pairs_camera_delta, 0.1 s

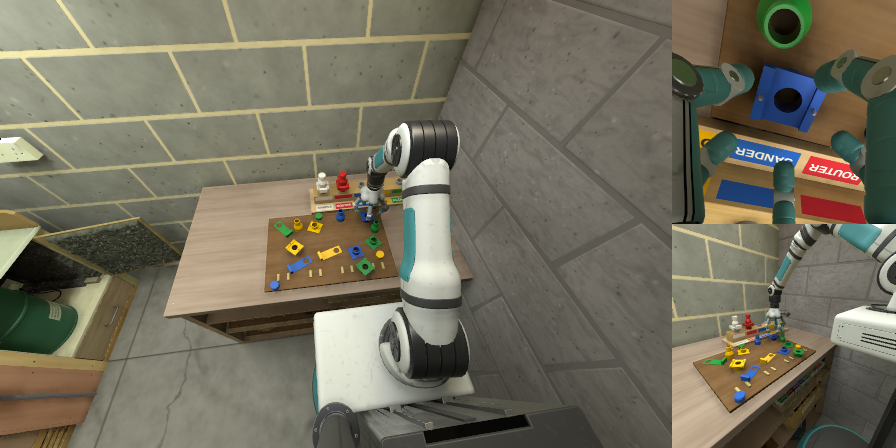R 152 -66 1018, 0 58 81, -88 -39 28, 76, tips 0 -46 146, 44 -14 146, 27 37 146, -27 37 147, -44 -14 146. Base. Head -7 54. Camera 876, 0 -58 -81

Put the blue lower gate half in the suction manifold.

position x=+0 y=+4 z=+8 rotation rx=+0.0 ry=+0.1 rz=+0.0 grip=+1 thumb thumb_x=+0 thumb_y=+0 thumb_z=+0 index index_x=+0 index_y=+0 index_z=+0 middle middle_x=+0 middle_y=+0 middle_z=+0 ring ring_x=+0 ring_y=+0 ring_z=-1 little little_x=+0 little_y=-1 little_z=+0 | base forward=+0 left=+0 turn_left=+0.0
